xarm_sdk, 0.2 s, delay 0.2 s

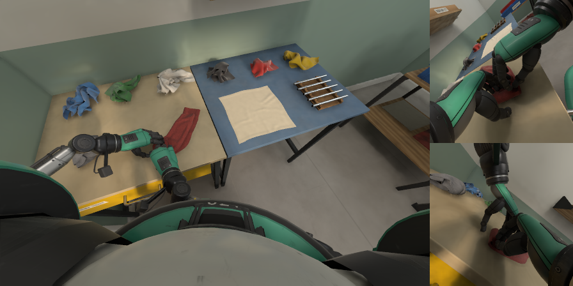R 304 240 809, 47 36 -81, 65 47 59, 0, tips 15 39 124, 21 54 125, 4 54 125, -13 49 121, -28 51 109. L 327 273 801, 11 -13 -99, -62 77 -17, 50, tips 15 -14 124, 21 -79 125, 4 -79 125, -13 -79 122, -27 -81 110. Base. Head 5 57. Camera 103 6 1321, 47 5 -88, 9 -100 -1
right.set_servo_cartesian([303.6, 240.4, 809.3, 143.8, -0.6, 126.2])
right.set_gripper_position(0)
right.move_thumb(14.8, 39.1, 123.8)
right.move_index(21.3, 54.2, 124.8)
right.move_middle(3.6, 53.7, 125.4)
right.move_ring(-12.5, 48.9, 121.4)
right.move_little(-27.6, 51.1, 109.2)
left.set_servo_cartesian([327.4, 273.3, 800.9, -170.2, -0.1, -141.2])
left.set_gripper_position(441)
left.move_thumb(15.0, -14.4, 124.4)
left.move_index(21.3, -79.1, 125.3)
left.move_middle(3.7, -79.2, 125.1)
left.move_ring(-12.7, -79.4, 121.6)
left.move_little(-27.3, -81.2, 109.7)
base.move(0.0, 0.0, 0.0)
head.move(5.1, 56.9)

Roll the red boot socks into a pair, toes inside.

right.set_servo_cartesian([303.8, 240.6, 809.9, 143.8, -0.7, 126.3])
right.move_thumb(14.9, 39.3, 124.3)
right.move_index(20.8, 53.7, 124.6)
right.move_ring(-12.5, 48.8, 121.4)
right.move_little(-27.5, 51.1, 109.2)
left.set_servo_cartesian([328.9, 271.1, 799.9, -168.8, -0.3, -141.2])
left.set_gripper_position(390)
left.move_thumb(15.0, -16.6, 124.4)
left.move_index(21.3, -77.1, 125.3)
left.move_middle(3.7, -77.2, 125.1)
left.move_ring(-12.7, -76.7, 121.7)
left.move_little(-27.3, -80.7, 108.7)
head.move(5.0, 56.9)
